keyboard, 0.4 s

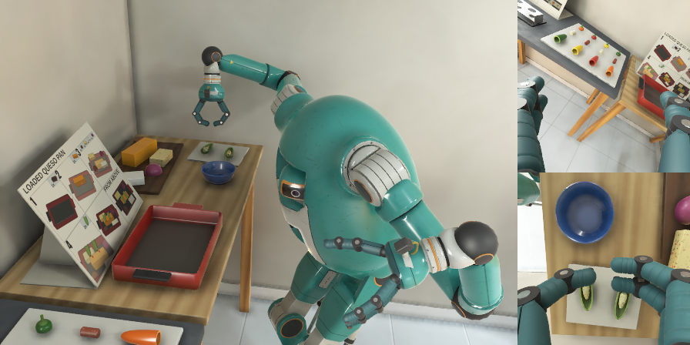R -143 661 1661, 0 97 -25, -100 2 7, 14, tips 0 -16 129, 12 15 130, -12 15 130. L 167 571 724, -93 37 0, -16 -42 89, 126, tips 0 75 145, 12 -74 147, -12 -74 147. Base. Camera 824, 2 45 89, 100 -3 0

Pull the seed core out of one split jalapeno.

R> a15 f54 w75 i8 e8 l1
